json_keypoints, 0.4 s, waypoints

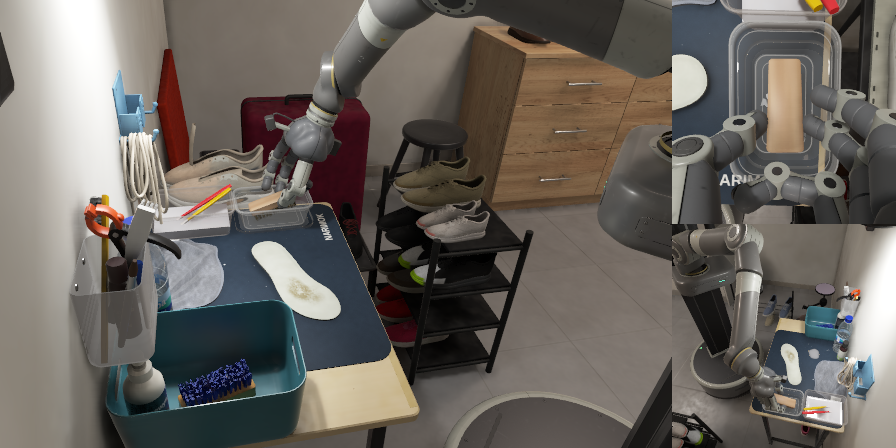R 748 55 784, 29 29 -91, 70 -72 -1, 31, tips 0 -27 176, 30 33 178, 0 27 178, -30 -25 119. Camera 160 844 1336, 42 -73 -54, -85 -53 5
{"arm": {"points": [713.2, 20.0, 893.8, 730.3, 73.1, 784.5, 765.7, 36.8, 784.2], "thumb": [0.0, -27.1, 175.8], "index": [30.3, 33.1, 178.4], "middle": [0.0, 26.9, 177.5], "ring": [-30.3, -25.1, 118.7]}}

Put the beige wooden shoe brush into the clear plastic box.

{"arm": {"points": [713.0, 20.5, 893.5, 726.8, 77.1, 784.3, 769.1, 33.7, 784.0], "thumb": [0.0, -37.6, 175.8], "index": [30.3, 32.9, 178.4], "middle": [0.0, 30.4, 177.6], "ring": [-30.3, -25.2, 119.5]}}
